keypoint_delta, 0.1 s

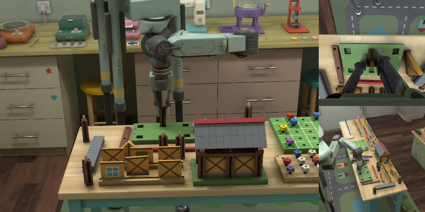R -12 753 1621, 0 100 0, 100 0 0, 21. Base. Camera 831, -1 41 91, 100 3 0

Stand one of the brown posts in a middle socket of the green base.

R500511500512501500488501500
